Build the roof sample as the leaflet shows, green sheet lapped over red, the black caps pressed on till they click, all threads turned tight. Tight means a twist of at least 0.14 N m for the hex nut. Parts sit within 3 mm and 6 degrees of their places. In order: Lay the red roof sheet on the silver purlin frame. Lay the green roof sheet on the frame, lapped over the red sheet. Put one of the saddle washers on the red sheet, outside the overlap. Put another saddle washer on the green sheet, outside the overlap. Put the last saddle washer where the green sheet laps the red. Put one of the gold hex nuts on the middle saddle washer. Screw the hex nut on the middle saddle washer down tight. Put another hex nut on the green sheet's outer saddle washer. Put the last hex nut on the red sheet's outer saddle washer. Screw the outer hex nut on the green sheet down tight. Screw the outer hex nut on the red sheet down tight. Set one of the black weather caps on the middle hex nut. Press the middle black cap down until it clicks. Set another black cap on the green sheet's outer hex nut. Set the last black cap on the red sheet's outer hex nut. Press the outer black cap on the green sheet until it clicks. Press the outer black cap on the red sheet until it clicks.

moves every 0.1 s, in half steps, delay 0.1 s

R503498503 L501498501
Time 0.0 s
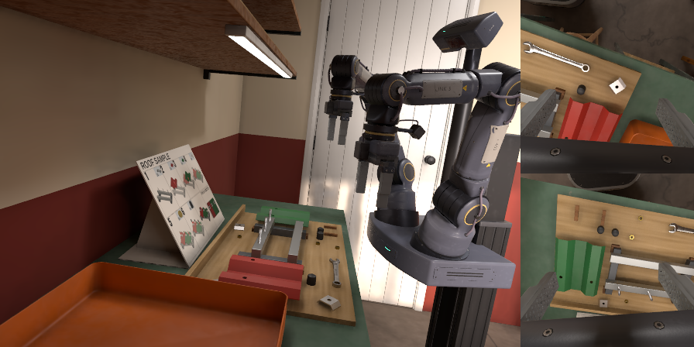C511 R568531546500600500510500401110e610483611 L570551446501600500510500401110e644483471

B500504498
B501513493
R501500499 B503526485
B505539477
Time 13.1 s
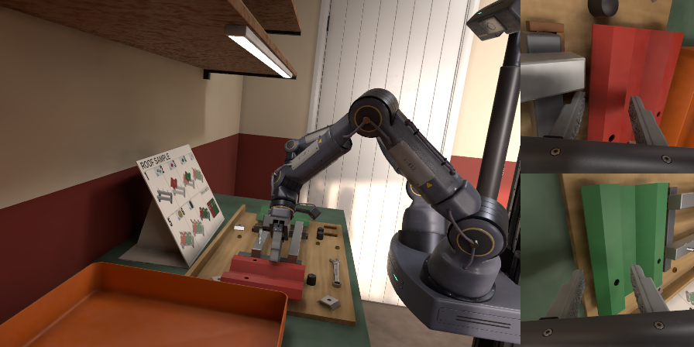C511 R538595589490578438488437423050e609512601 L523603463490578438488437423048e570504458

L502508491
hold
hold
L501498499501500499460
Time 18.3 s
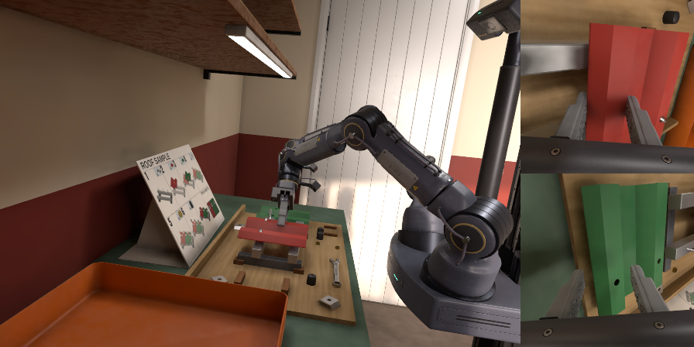C511 R538595589490578438488437423050e609512601 L529594508490578438487438423040e573515485

L501508499
L501504499
L503502497
hold
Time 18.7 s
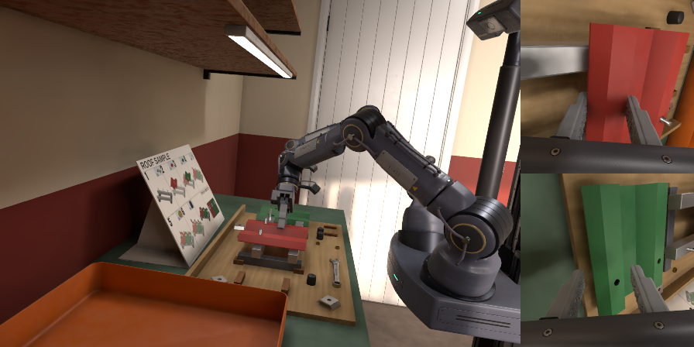C511 R538595589490578438488437423050e609512601 L529596508490578438487438423040e573516485

hold
hold
R499512486
R497528473
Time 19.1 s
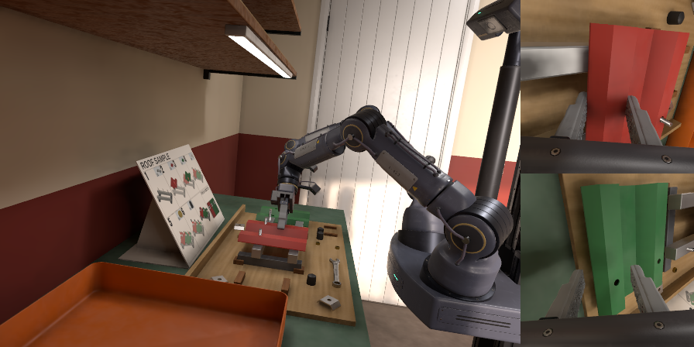C511 R538595589490578438488437423050e609512601 L529596508490578438487438423040e573516485

R496536466
R494534468
R496526475
R499520480
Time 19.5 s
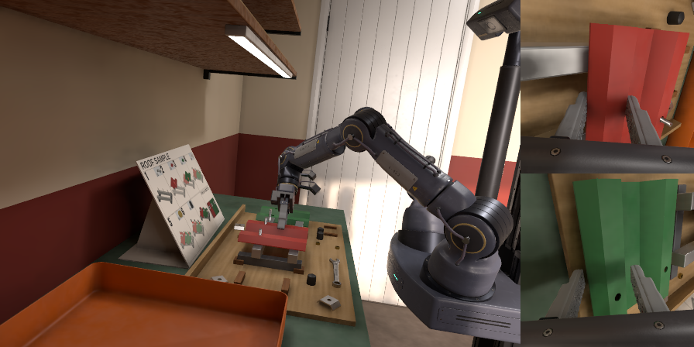C511 R537602583490578438488437423050e607514601 L529596508490578438487438423040e573516485

R500512489
R501506493
hold
R501500496500500500460 L501500499501500499517
R501500496500500500460
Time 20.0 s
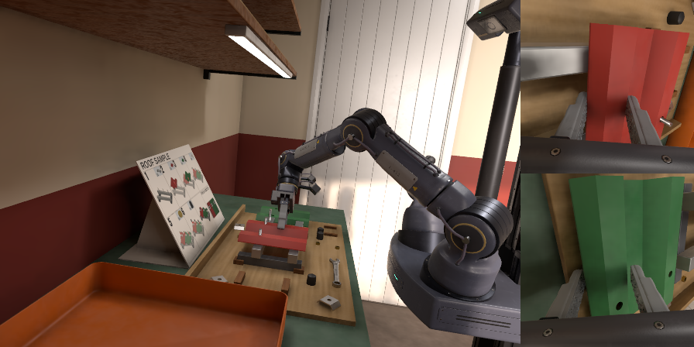C511 R536604581490578438488437423050e606515600 L529596508490578438487438423040e573516485

R501500496500500500460
L500498497501500501500
R503500497500500500460
R503500497500500500490
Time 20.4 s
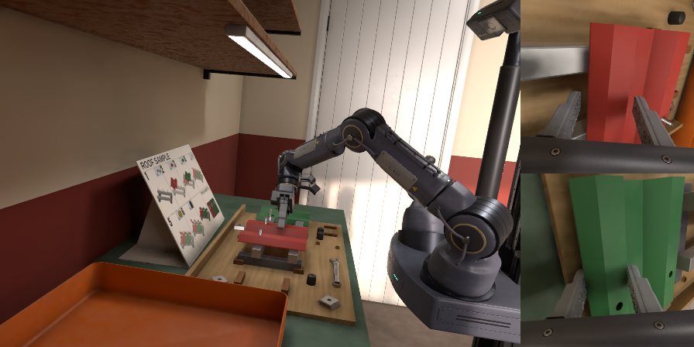C511 R536605581490578438488437423042e605515600 L529596508491578439487438423057e573516485

R503490497500500500490 L504490504
R503474497500500500490 L506476514
R501454493 L507454520503496500487
R499440486 L505436518508490500500
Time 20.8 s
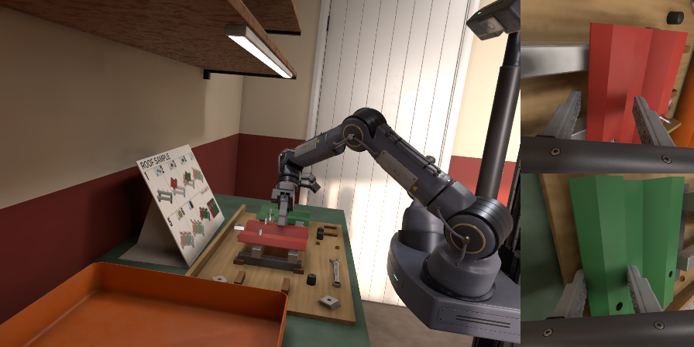C511 R536602581490578438488437423042e607513599 L529593511491579439487438422057e574515486

R496434469 L500432506514486499500
R493432445 L494444486517484499500
R490440425 L480458460518482498500
R488450413 L466472434520480499500
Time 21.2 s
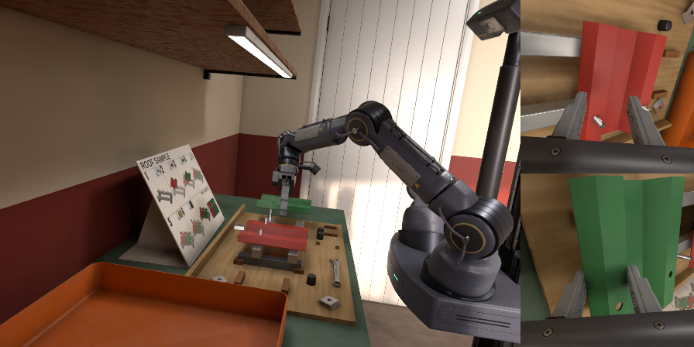C511 R535590575490578438488437423042e609507596 L529582512496583445494445417044e575511482

R486464406 L455482418521478500500e476478416
R486474400 L451492409521478500500
R487486404 L448500406523478502500
R489496414 L448504406524478503500
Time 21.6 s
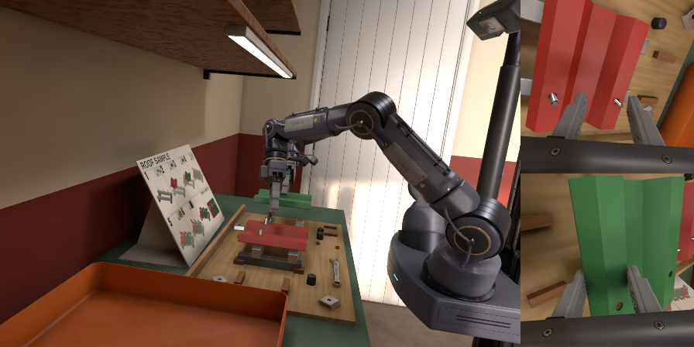C511 R532582553490578438488437423042e608501588 L519578494504592460509460409044e570505461

R491504424 L448510406523478505500
R491512432 L448520409523478505500
R493520448 L451532412522478506500
R496526463 L451544414522478506500
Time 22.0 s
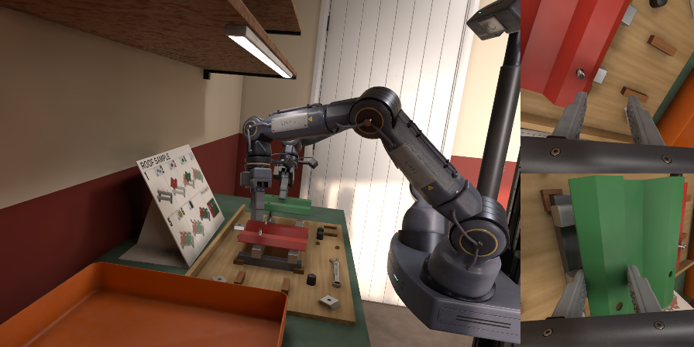C511 R530584538490578438488437423042e603501584 L507581475507597477525476406044e568504446

R499524477 L454548420519478506500
R501520487 L453550421517480508500
R501512493 L457546428517482508500
L463540439516482509500
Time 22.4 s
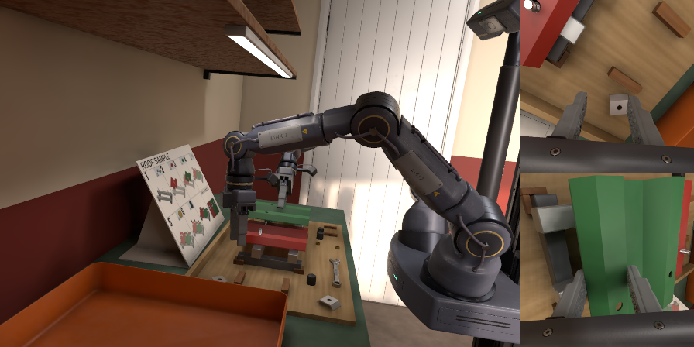C511 R529589534490578438488437423042e601503584 L498590460505599490538489408044e565508437

L471530455512486508500
L482522467509492505500
L491512481504496504500
L497504492501498501500
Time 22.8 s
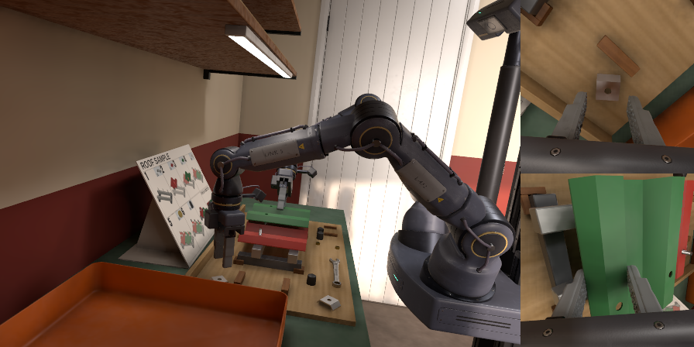C511 R529589534490578438488437423042e601503584 L492598450501600500548499412044e563512430

hold
hold
hold
hold
hold
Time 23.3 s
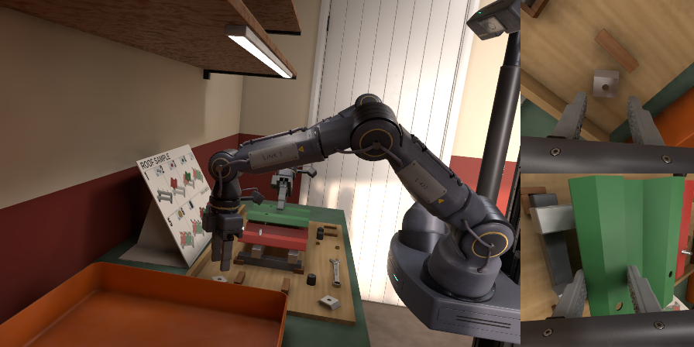C511 R529589534490578438488437423042e601503584 L491598448500600500548500412044e563513429

R501500501 L503498503
hold
hold
R503498500 L503498500
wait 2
R503502500
R501506501
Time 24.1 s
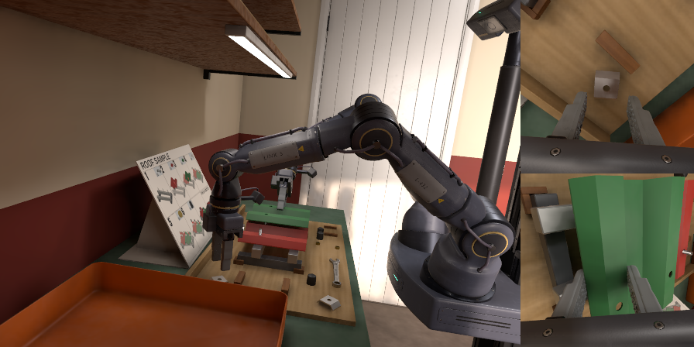C511 R529590534490578438488437423042e601503584 L491598449500600500548500412044e563513429

R501508501
R501508501
R503506500
R503506500
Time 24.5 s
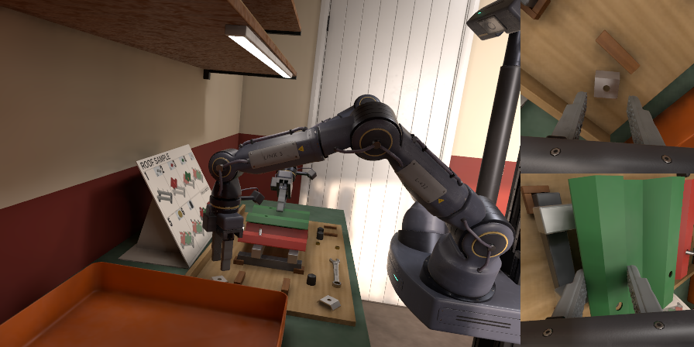C511 R529591534490578438488437423042e600504584 L491598449500600500548500412044e563513429

R503508500
R503510500
R501510499
R501510499
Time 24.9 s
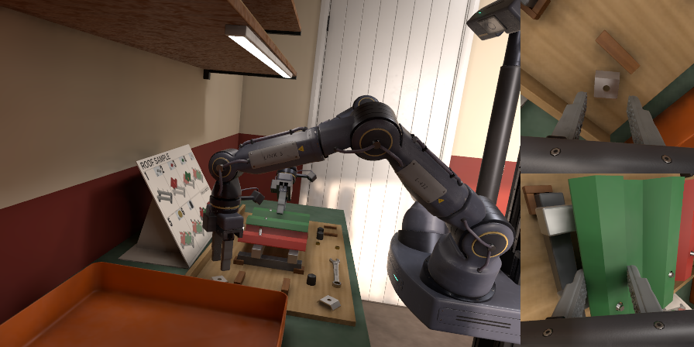C511 R529594534490578438488437423042e599505585 L491598449500600500548500412044e563513429

R501510501
R501508501
R503506500
hold
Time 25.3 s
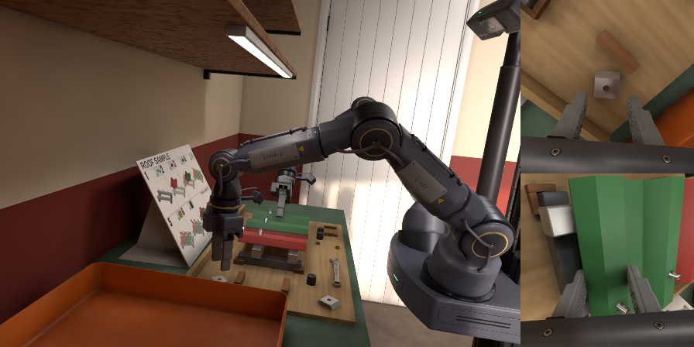C511 R529596534490578438488437423042e598506585 L491598449500600500548500412044e563513429

R501500499
hold
hold
R503500500501500501514
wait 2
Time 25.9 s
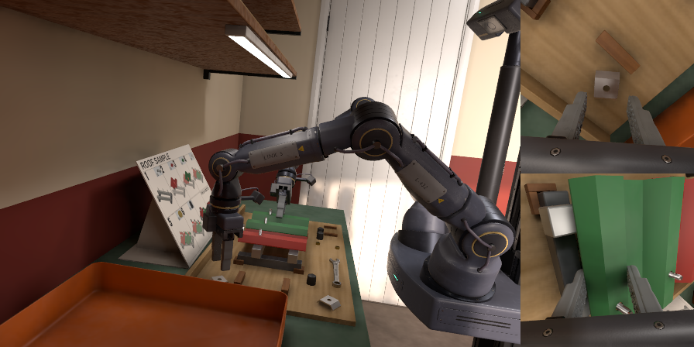C511 R529596534490577438488437424042e598506585 L491598449500600500548500412044e563513429

hold
hold
hold
R502490504
R503478514
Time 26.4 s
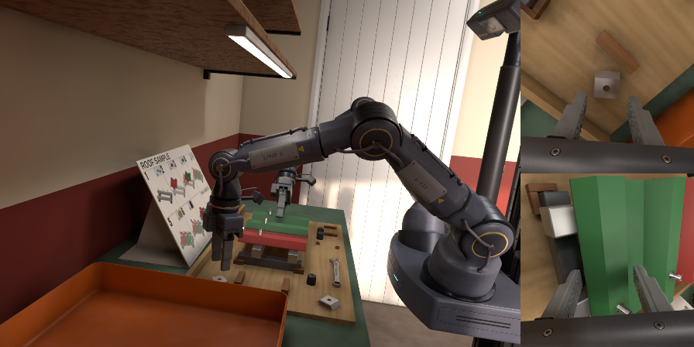C511 R529596534490578438488437423056e599506585 L491598449500600500548500412044e563513429

R504460522504500498497
R504444525513498498500
R498444520522496496500
R485456516528494496500
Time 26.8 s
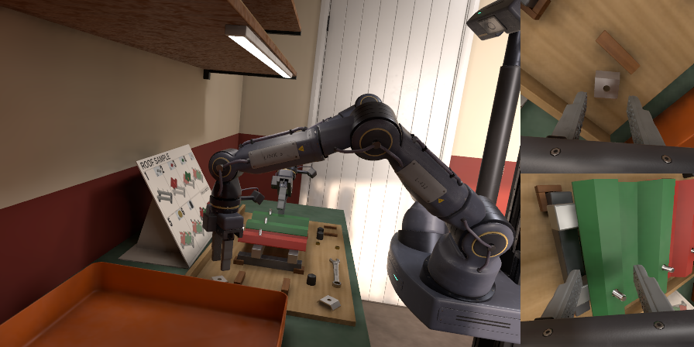C511 R529589538490580441488440421056e602502584 L491598449500600500548500412044e563513429

R464474513531494496500
R440488515532494497500
R423504519534494496500
R412516522534494496500
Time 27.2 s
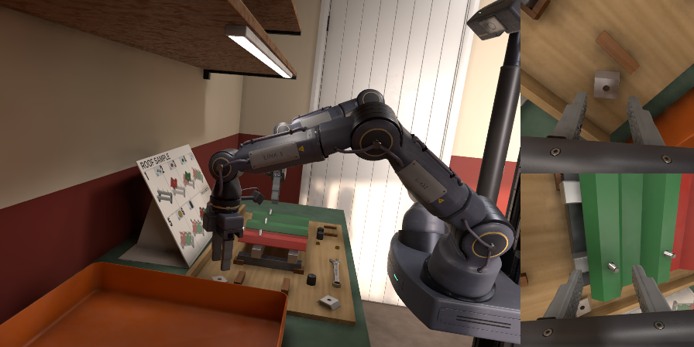C511 R520583542495592462490461408053e594502572 L491598449500600500548500412044e563513429

R413528521535494497500
R427542517534494499500
R447552514531494499500
R461556513528494499500
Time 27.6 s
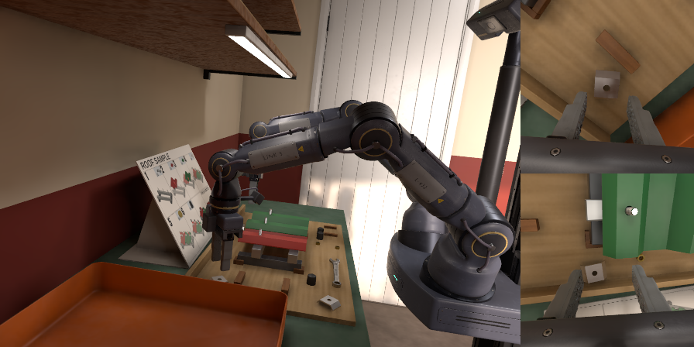C511 R504588546499598482493482402053e581511563 L491598449500600500548500412044e563512429

R476550511523496502500
R488540508516496501500
R496524504
R499510501503500500500
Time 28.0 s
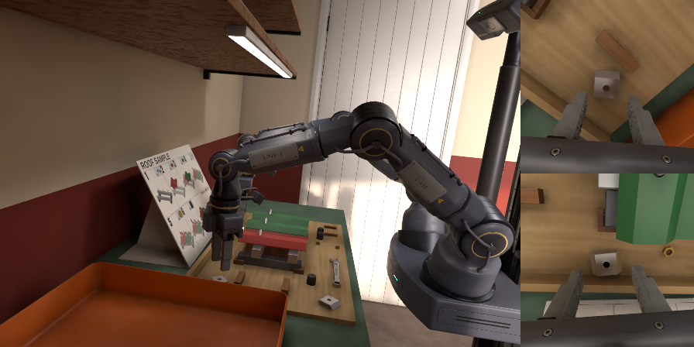C511 R498599548500600499497499400053e573520555 L491598449500600500548500412044e563512429

hold
hold
hold
R504514501 L501514501
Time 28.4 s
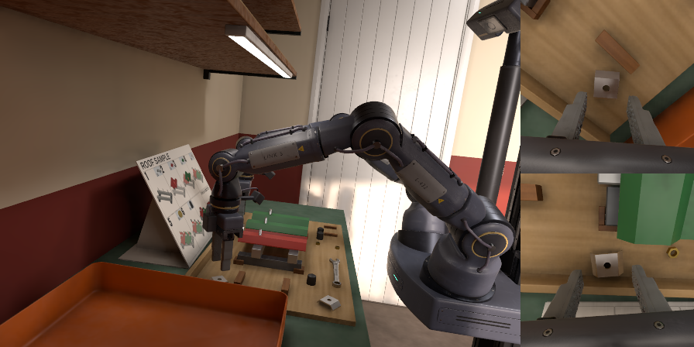C511 R498600548500600500497500400053e573521555 L491598449500600500548500412044e563512429

R503528500 L503528503
R503538500 L503538503
R503534500 L501534501
R503526500 L503526500e491516495
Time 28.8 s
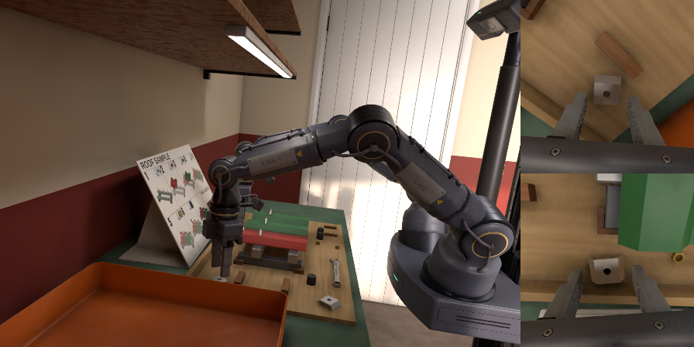C511 R498606548500600500497500400053e572523555 L491604449501600500548500412044e561515430

R503518500 L503520500e494514495
R503512500
R501506501499500501460 L503502500500498500460
R503502500500500500460 L501498501499498501460
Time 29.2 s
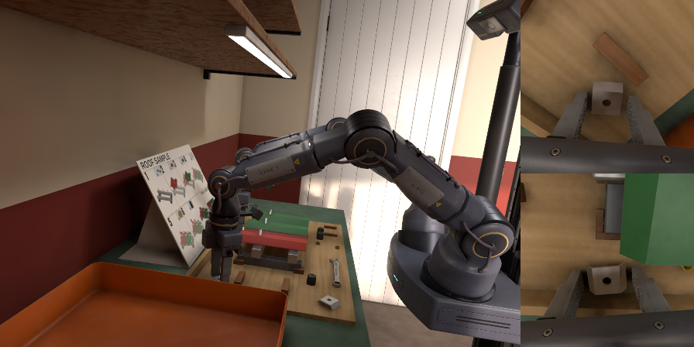C511 R498610548500600500497500400053e572524555 L491608449501600500548500412044e560517429

R503500500500500500460 L501498501499500501460
hold
R503500500500500500460 L503498500500500500465
R503500500500500500490
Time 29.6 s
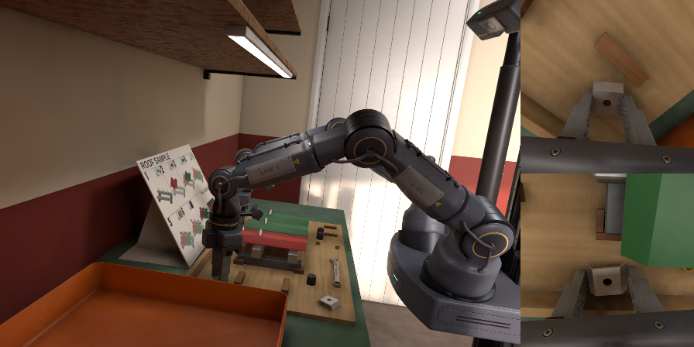C511 R498610548500600500497500400041e572524555 L491608449500600500549500413031e560516429

R503496500500500500490 L503494500
R503480500500500500490 L503480500
R503460500 L503462503501506501500
R508432497500502503500 L508448510501530501500
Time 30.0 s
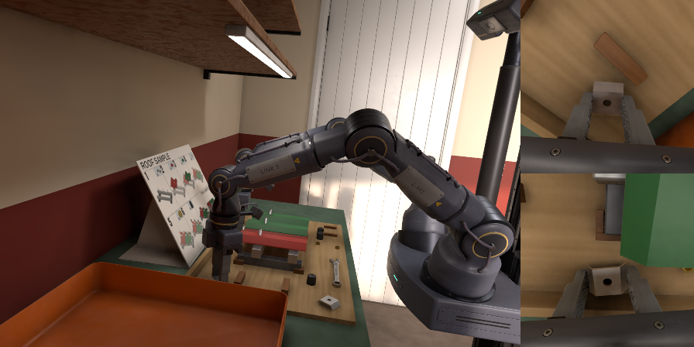C511 R498609548500600500497500400041e572524555 L491607449500600500549500413031e561516429

R518416492500504500500 L516442521500558500500
R532410486500506500500 L527444541499578499500
R546420480500508500500 L535452556499586499500
R561438472500508500500 L541456568500590500500
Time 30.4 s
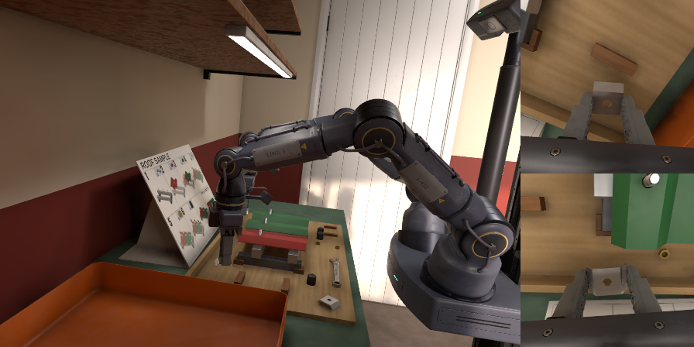C511 R501593546500600500494500400041e577514555 L494596453500600500515500401031e564511428

R568460467499508499500 L541458568500590500500
R569478466499508499500 L543460569500592500500e510488504
R562490468500508500500 L540464563500590500500
R548504474500506500500 L537468558500590500500
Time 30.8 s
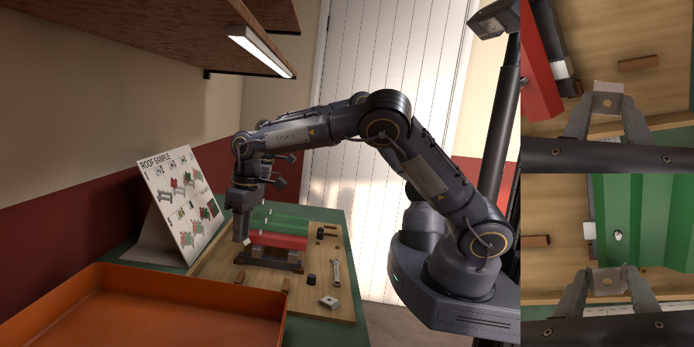C511 R514584540500600500488500401041e588501555 L502587468500600500452500412031e568506430

R536516481500504500500 L534472555500590500500
R522522491499504499500 L532482554500590500500
R513518495 L532492548500590500500
R504510501 L526506540500584500500
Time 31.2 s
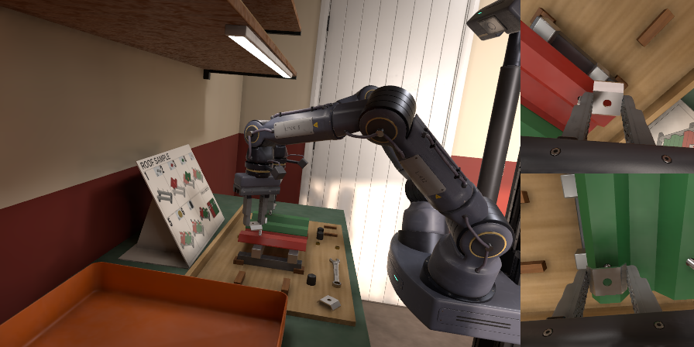C511 R522587536500600500484500401041e592497554 L510582481500600500405500468031e568505431

R503504500 L520516532500576500500
L514520521500554500500
L507518507500526500500
L504510501
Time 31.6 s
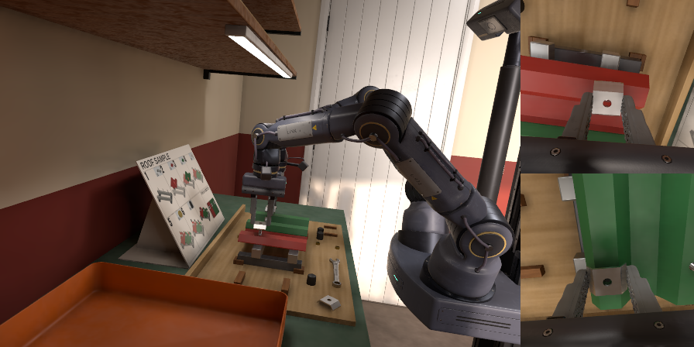C511 R522588536500600500484500401041e592498554 L513585486500600500401500512031e567507432

L503504500500502500500
hold
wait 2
R501502501 L503500500
R501508501501500501500 L503504500e494508495
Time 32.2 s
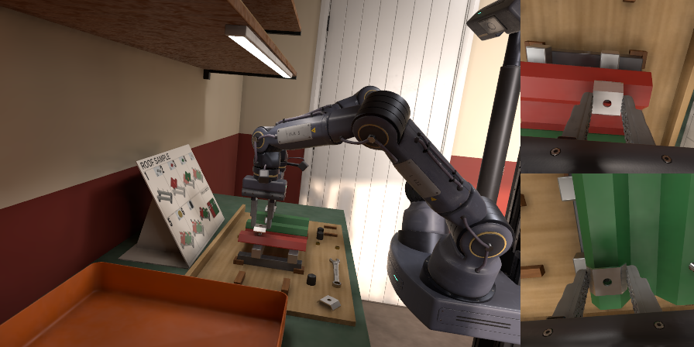C511 R522588536500600500484500401041e592498554 L513586486500600500401500516031e566507432

R501510501 L501506499
R501508499 L501506499
R500506500 L501506501
R501506501 L501506501
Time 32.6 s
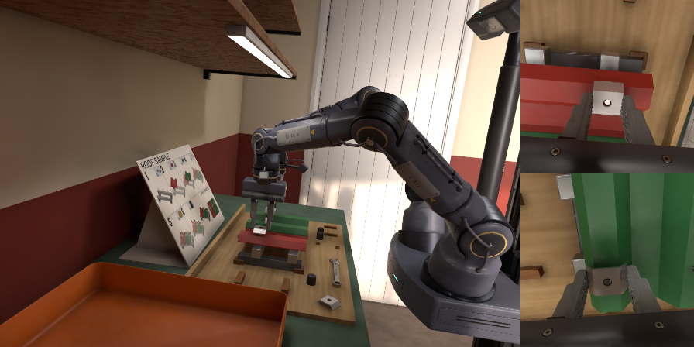C511 R522590536500600500484500401041e591498554 L513587486500600500401500516031e565508431

R501506501 L503506500
R503508500e492510506 L503504500
R503510500 L503506500
R503512500 L501508501
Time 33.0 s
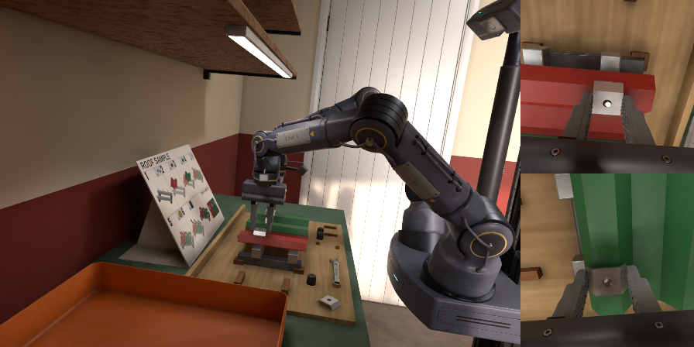C511 R522592536500600500484500401041e590499554 L514589486500600500401500516031e565509431

R501508499 L503508500
L501508499
L501506499
hold
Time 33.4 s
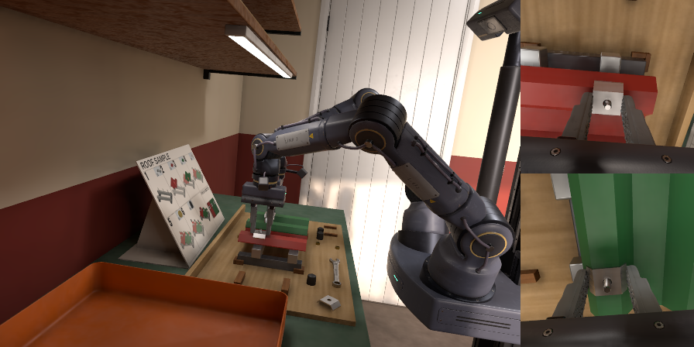C511 R522594536499600500484500401041e590499555 L513591486500600500401500516031e565510431

hold
R503498500500500500510 L503498500501500501510
hold
L503498500500500500500
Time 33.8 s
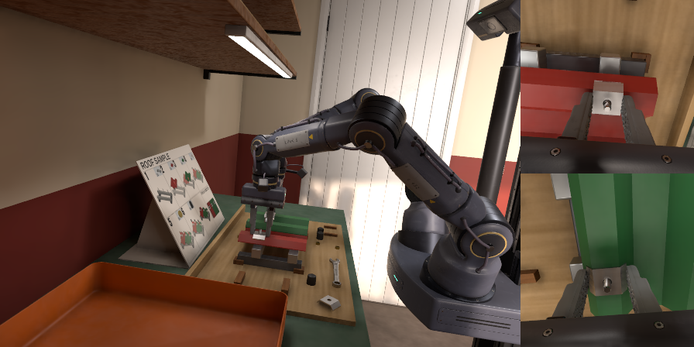C511 R522594536500600500484500401044e590499555 L514591486500600500401500516031e565509431

hold
hold
R503488500 L503488500
R500472500500500500476 L503472500
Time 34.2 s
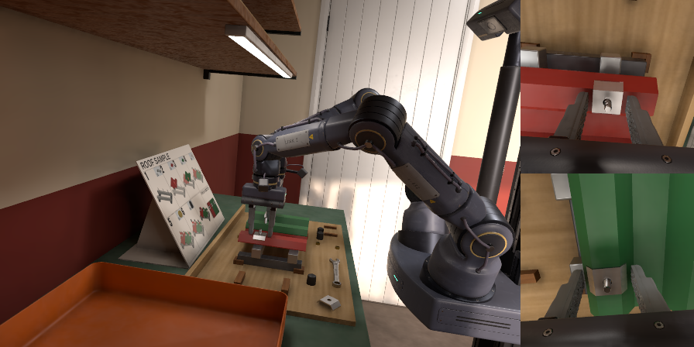C511 R522594536500600500484500401051e590499555 L514591486500600500401500516041e565509431

R493456496500502500500 L507460493500494500500
R481450491500508500500 L515458484500482500500
R464458483500512500500 L527470468500472500503
R445478477500512500500 L542488449500468500500
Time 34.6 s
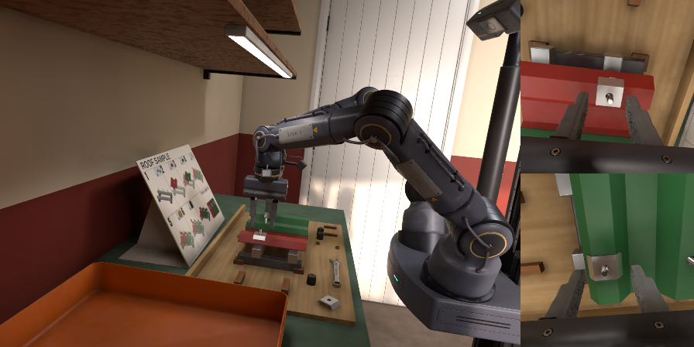C511 R519585535500600500481500402042e590499553 L515584484500600500400500508041e569504428

R431500472500514500500 L554506433500464500500
R421512468500516500500 L563518422500462500500
R432524473500516500500 L566526419500460500500
R451534480501516501500 L567528418500458500500
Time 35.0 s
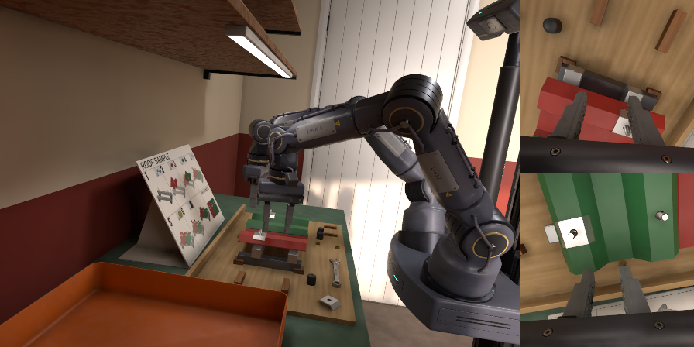C511 R504585529501600500470500404027e577512545 L527586470500600500402500481044e582496419

R474542490500514503500 L566528419500458500500
R490552496499514501500 L567528418499458499500
R499552501499512501500 L566528419500458497500
R501540501 L562526426501462499500
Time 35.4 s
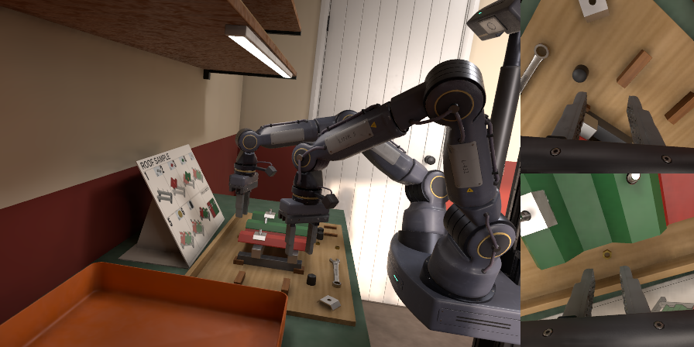C511 R499594526500600500462500408027e574518542 L538591454499600500410499456044e592492414

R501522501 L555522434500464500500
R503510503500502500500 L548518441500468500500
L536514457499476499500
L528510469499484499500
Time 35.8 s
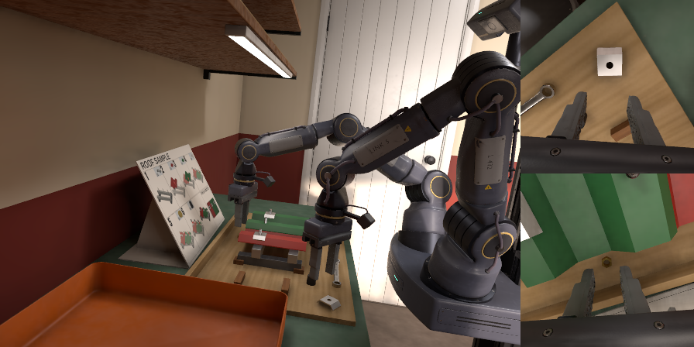C511 R499600526500600500459500409027e573520542 L550596440500600501425500434044e603488410

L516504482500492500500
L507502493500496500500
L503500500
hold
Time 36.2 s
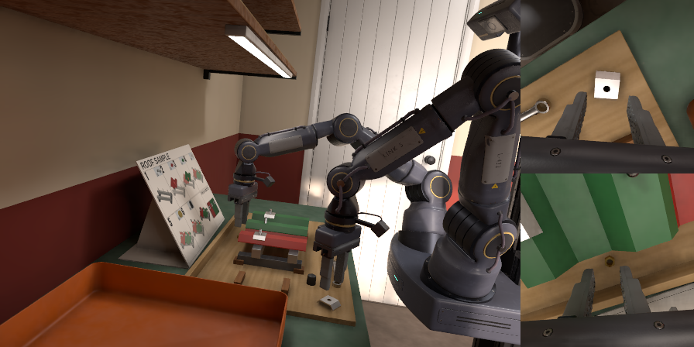C511 R499600527500600500458500409027e573520543 L553598436500600500431500428044e606487410

hold
R498500485 L501512501
R494506471500502500500 L501528501
R496516466500504500500 L501538501
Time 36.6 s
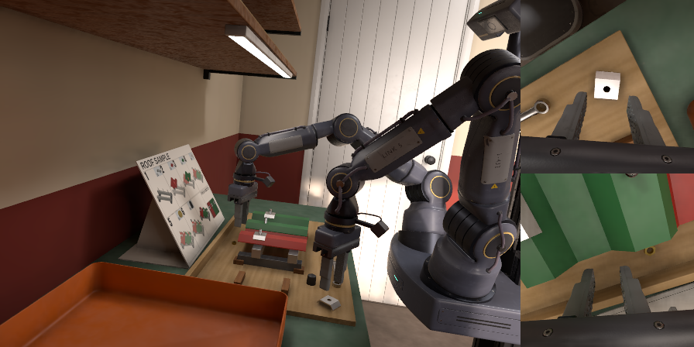C511 R498600524500600500458500409027e572522540 L553600436500600500431500428044e603488410

R498524476500506500500 L503536503
R499530486 L504528501
R501534496500504500500 L503518500
R501530501 L501508501
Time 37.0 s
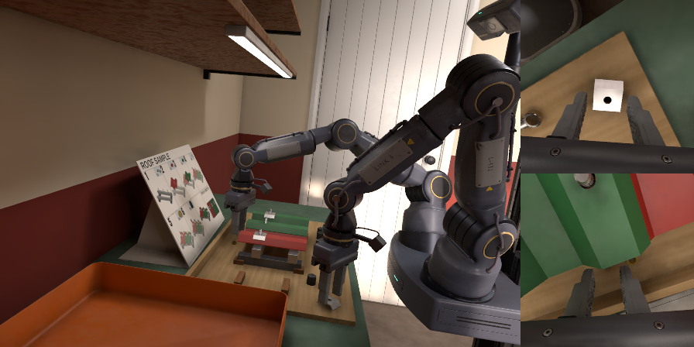C511 R497606520500600500455500411027e570525538 L553607436500600500431500428044e599490409

R501522501499500501473 L503502503500500500460
L501500501500500500460
R503508503500500500500 L501500501500500500460
L500498500500500500463
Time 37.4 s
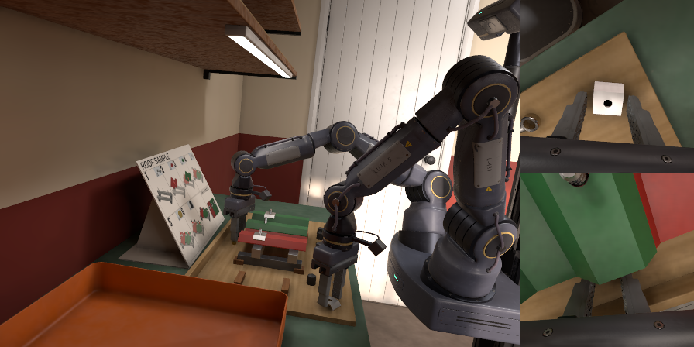C511 R497609520499600499455499411027e570526538 L554608436500600500431500428032e598490409

L501498501
R503502500
hold
hold
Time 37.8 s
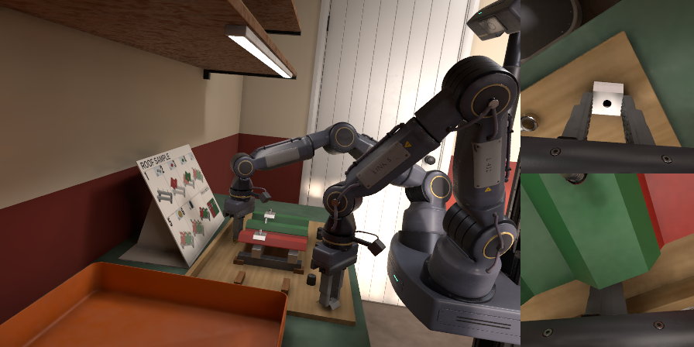C511 R497610520500600500455500411000e570526538 L553608436500600500431501428031e598490409

R501494501 L503496500
R501480501 L501480501
R501460501500494500500 L502460504499502501500
R503436500500470500500 L496446513499510501500
